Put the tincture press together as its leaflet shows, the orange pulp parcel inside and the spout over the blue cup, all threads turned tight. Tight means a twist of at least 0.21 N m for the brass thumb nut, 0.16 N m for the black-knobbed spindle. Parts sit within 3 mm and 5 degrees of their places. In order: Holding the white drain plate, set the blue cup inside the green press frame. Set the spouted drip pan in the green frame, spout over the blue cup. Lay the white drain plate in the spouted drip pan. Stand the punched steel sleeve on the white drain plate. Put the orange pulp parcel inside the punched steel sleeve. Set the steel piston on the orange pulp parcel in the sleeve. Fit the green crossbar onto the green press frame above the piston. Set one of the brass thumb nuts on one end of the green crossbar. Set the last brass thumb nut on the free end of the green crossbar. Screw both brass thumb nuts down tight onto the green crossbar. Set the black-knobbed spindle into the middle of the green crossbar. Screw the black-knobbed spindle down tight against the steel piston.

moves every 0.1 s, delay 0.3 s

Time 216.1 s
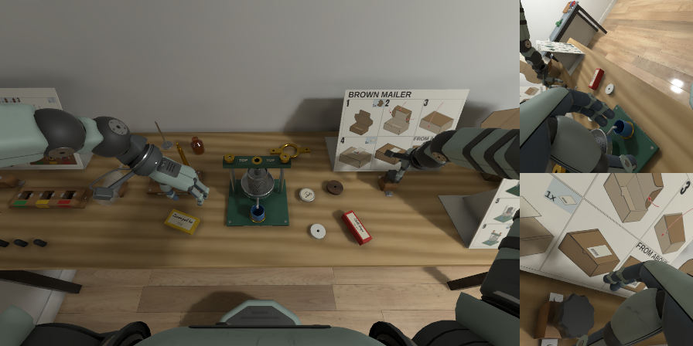C554 R619646363500600500556499583080t512493604i520586606m505585605r492534555e602550289 L459612313500600499400500509046t512490604i520432605m505431605r492466555e400525267 E500554

R498498499 L498500499
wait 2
L500499499
hold
R500503499t500504500i500498500m500496500
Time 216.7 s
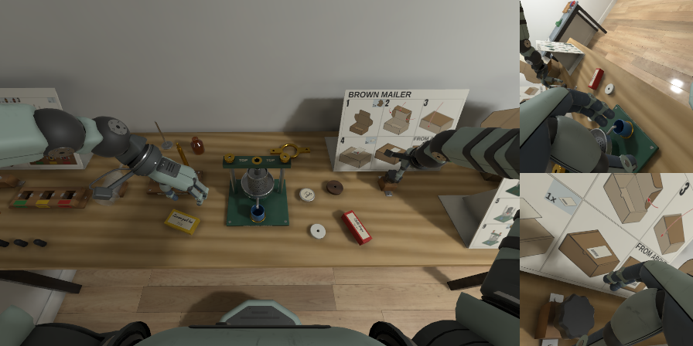C554 R619645363501600500556499583080t512493604i520586606m505585605r492534555e602550289 L458612313500600499400500509046t512490604i520432605m505431605r492466555e400525267 E500554

R499510498t500506500i500497500m500495500
R499515498i500497500m500495500
R500516499t500504500i500497500m500496500
R500514499t500505500i500494500m500494500
R499512498t500508500i500491500m500492500
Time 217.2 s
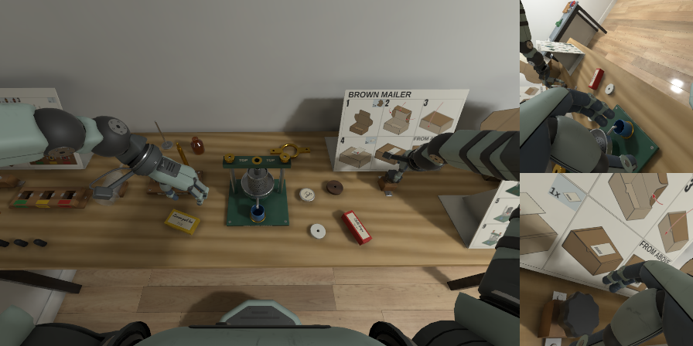C554 R618648363500600500556499583072t513497604i520583606m505581605r492534555e602551290 L458612313500600499400500509046t512490604i520432605m505431605r492466555e400525268 E500554

R499508499t500510500i500490499m500490500
R500503499t500511500i500490499m500489500
Rt500512500i500490500m500489500
Rt500501500i500499500m500499500
